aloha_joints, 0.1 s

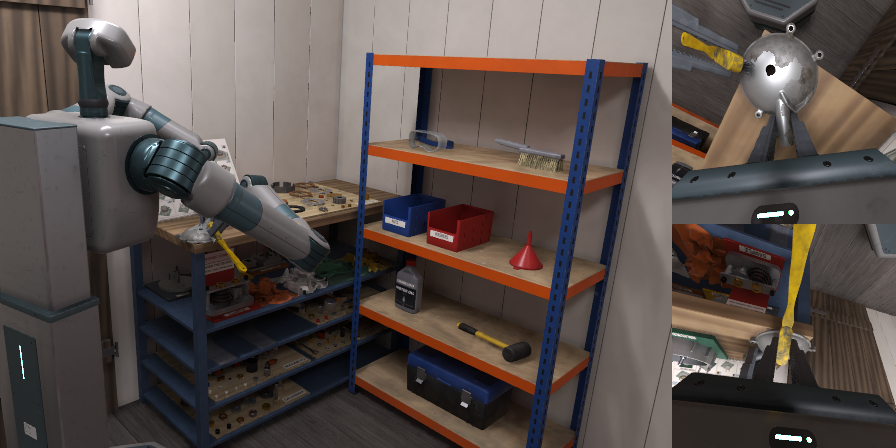R joints 51 22 -59 108 -113 68 -14, 564 95 901, 9 70 -71, -99 13 0, 21. L joints 105 30 -127 94 -78 61 -100, 641 199 887, 0 1 -100, -39 92 1, 26. Torso joints 709. Base. Camera -823 -1152 1470, 84 47 -28, 50 -86 4
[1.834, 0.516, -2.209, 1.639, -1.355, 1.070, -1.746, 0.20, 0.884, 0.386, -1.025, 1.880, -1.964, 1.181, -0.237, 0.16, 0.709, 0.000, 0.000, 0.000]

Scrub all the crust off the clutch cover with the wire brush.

[1.828, 0.530, -2.199, 1.651, -1.367, 1.069, -1.671, 0.01, 0.858, 0.409, -1.027, 1.889, -1.974, 1.162, -0.248, 0.00, 0.710, 0.000, 0.000, 0.000]
